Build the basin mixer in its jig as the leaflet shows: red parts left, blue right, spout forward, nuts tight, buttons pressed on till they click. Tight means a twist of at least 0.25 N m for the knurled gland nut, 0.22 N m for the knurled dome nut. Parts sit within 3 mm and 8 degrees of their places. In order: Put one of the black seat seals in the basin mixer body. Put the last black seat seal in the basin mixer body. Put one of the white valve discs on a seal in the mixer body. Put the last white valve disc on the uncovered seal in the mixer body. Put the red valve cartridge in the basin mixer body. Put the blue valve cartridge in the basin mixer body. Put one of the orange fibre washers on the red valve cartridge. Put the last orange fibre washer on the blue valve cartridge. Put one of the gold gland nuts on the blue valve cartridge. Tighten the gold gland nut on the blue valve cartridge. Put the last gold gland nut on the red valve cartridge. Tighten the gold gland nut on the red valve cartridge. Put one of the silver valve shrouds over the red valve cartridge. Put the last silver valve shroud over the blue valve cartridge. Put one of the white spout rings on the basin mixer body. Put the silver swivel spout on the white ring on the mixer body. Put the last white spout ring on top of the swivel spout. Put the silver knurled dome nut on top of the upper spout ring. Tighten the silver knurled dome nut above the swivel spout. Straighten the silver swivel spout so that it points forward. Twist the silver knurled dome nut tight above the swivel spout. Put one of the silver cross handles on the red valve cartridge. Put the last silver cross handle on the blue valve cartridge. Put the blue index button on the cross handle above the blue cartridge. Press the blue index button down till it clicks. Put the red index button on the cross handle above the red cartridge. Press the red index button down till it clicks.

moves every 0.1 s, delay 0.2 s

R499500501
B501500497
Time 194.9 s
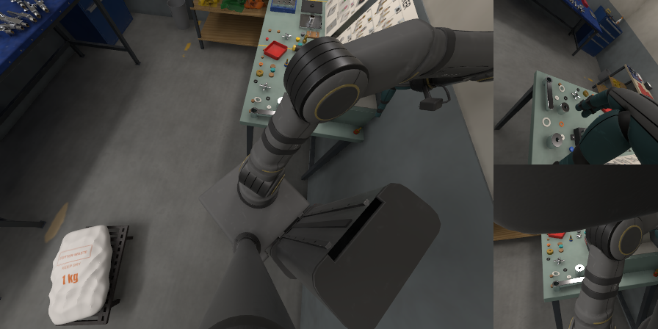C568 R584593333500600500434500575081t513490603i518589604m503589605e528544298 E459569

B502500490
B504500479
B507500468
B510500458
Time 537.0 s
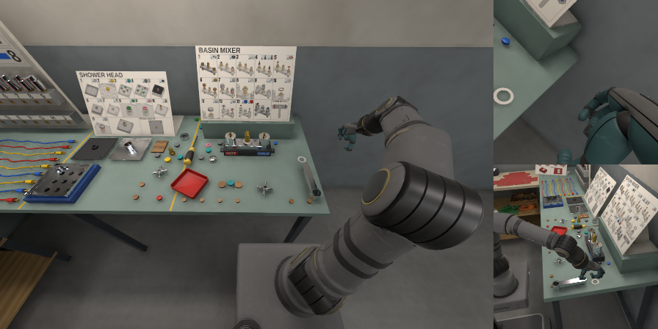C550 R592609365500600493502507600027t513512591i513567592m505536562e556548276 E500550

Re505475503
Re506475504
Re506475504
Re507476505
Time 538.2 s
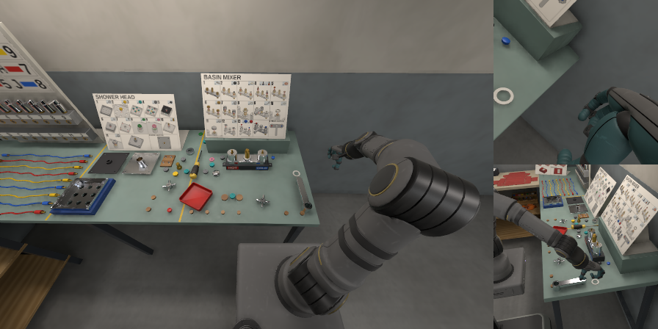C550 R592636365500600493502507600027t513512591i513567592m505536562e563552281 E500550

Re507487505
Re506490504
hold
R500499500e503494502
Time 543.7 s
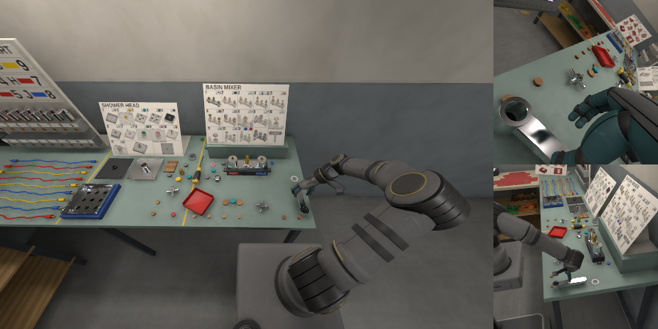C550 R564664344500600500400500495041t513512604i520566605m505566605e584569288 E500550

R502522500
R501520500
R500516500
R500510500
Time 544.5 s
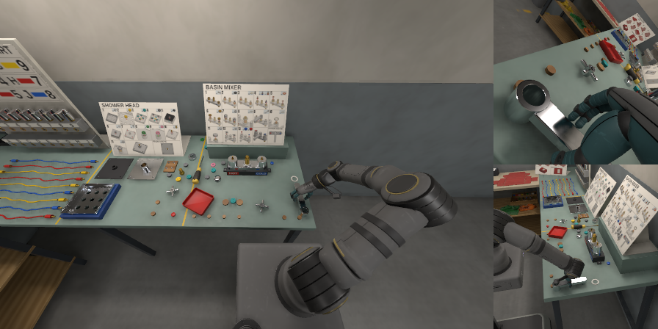C550 R565674344500600500400500495041t513512604i520566605m505566605e587575291 E500550

Rt500509500i500492500m500492500
Rt500512500i500488500m500489500
Rt500503500i500497500m500497500
Rt501507498i500498499m500499499
Rt502518494i499493497m500494497
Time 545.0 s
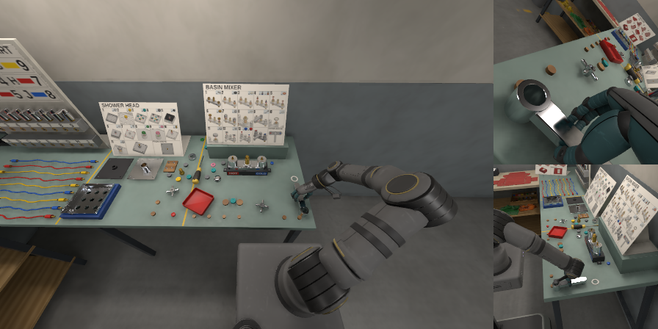C550 R565674344500600500400500495027t513519605i520558606m505559605e587575291 E500550

Rt503529489i499487496m499488495
Ri499486496
Rt503528489i498484495m499486495
hold
R500498501
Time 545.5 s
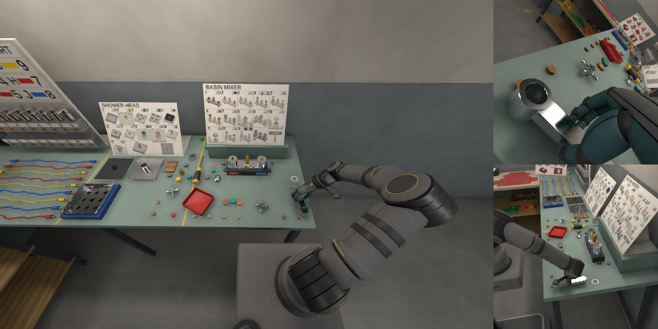C550 R565674344500600500400500495022t513523604i520558605m505558604e587575291 E500550

R500495501
R500491501
R500487500
R500485500
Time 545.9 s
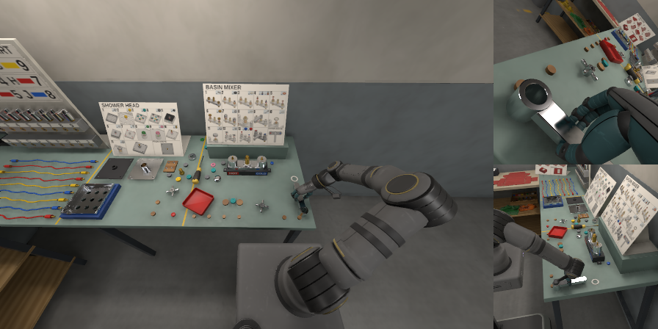C550 R565673344500600500400500495022t513522604i519557605m504557604e587575290 E500550

R500482500
R500481500
R500485500
R500491500
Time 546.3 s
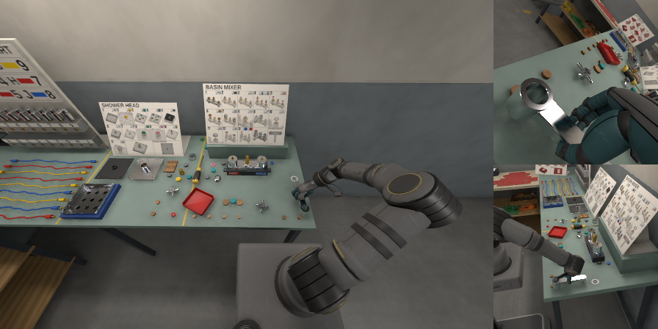C550 R565668344500600500400500495022t513522604i519557605m504557604e585572289 E500550

R500496500
hold
hold
hold
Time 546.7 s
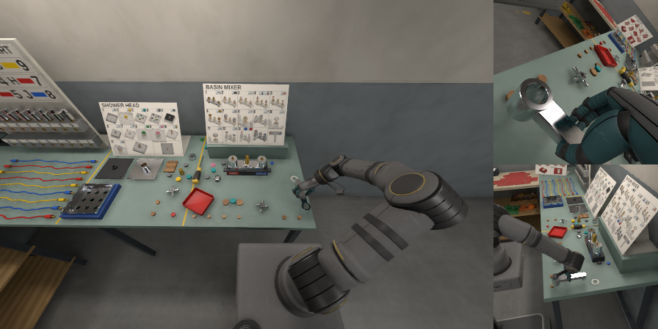C550 R565666344500600500400500495022t513522604i519557605m504557604e585570288 E500550

Re511508494
Re520516488
R500499500e528524483
Re529528481
Re528532481
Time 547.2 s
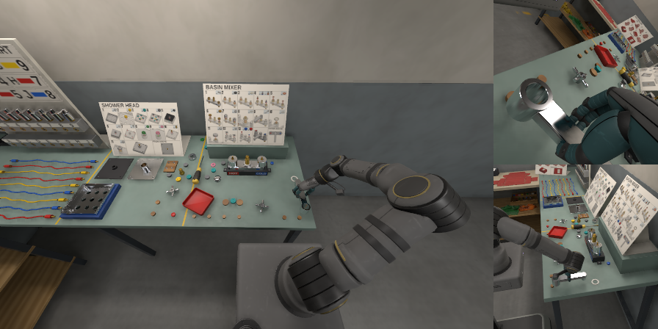C550 R564666344500600500400500494022t513522604i519557605m504557604e590574285 E500550

Re527536481
Re525540482
Re522542484
Re519546486
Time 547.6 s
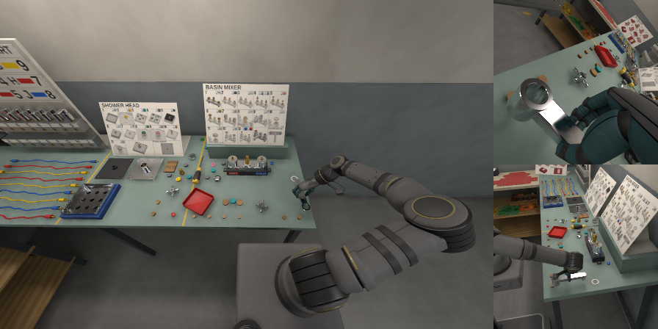C550 R564666344500600500400500494022t512522604i519557605m504557604e599586279 E500550

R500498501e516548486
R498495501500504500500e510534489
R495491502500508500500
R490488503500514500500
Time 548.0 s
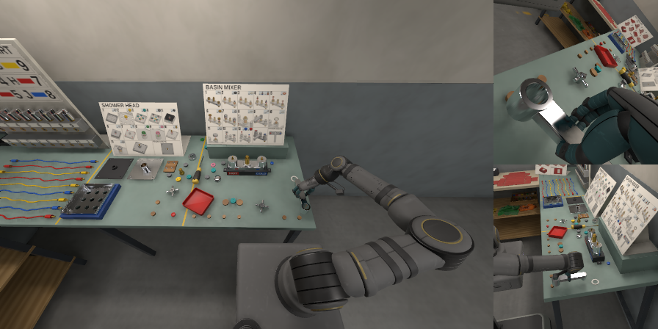C550 R564666344500600500400500495022t513522604i519557605m504557604e605601274 E500550

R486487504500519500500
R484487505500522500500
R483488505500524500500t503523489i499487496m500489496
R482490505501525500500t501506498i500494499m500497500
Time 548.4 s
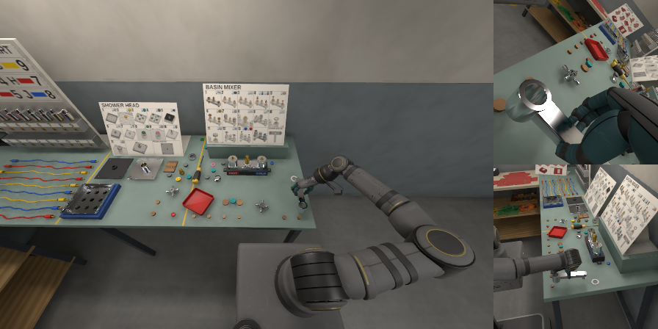C550 R561662345500600500401500511000t514539599i518548602m504549601e605598271 E500550

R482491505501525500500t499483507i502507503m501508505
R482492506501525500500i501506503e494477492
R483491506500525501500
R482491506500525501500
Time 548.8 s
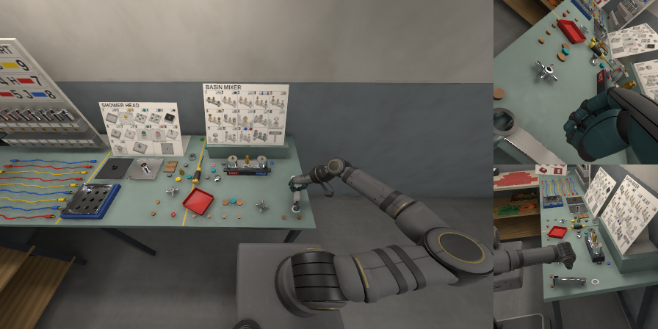C550 R555659347501600500409501542007t513532602i520552605m505551604e603590268 E500550

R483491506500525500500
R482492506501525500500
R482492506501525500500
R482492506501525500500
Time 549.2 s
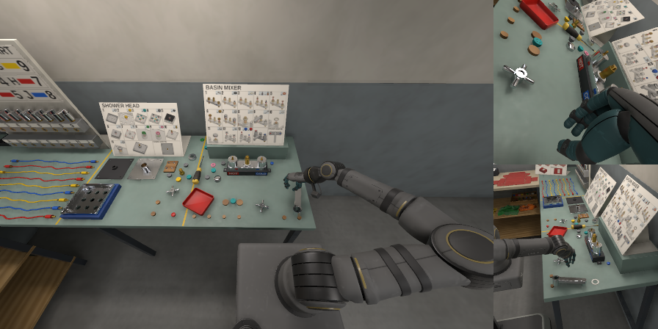C550 R550657349501600500423501563015t513526604i520554606m505553605e598579268 E500550

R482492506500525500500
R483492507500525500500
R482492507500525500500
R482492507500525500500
